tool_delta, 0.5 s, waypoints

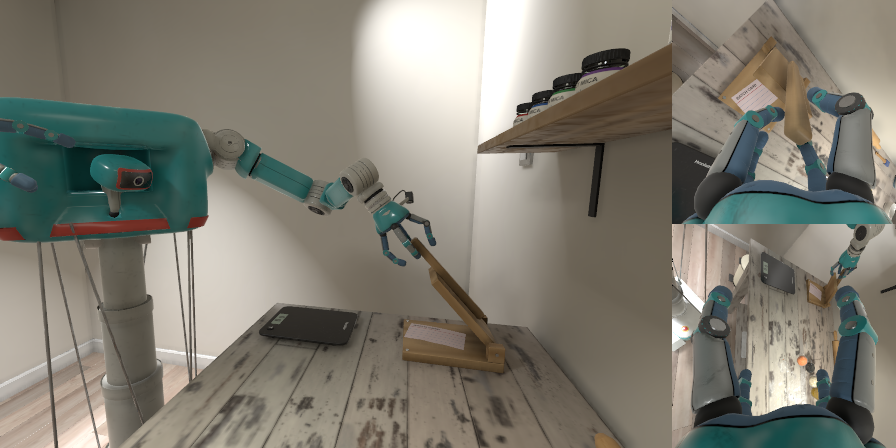R -398 3 396, 60 59 54, 69 -4 -72, 126, tips 0 -73 123, 72 0 123, 0 72 123, -72 0 123. L 180 157 678, 59 79 -16, 77 -62 -17, 64, tips 0 41 124, 9 0 124, 0 -37 123, -18 0 123. Camera 1273, 0 14 99, 100 0 0

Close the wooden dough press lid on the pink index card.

R500499499500500500500 L502387533500500500466t500485496i481500489m500520494r519500491
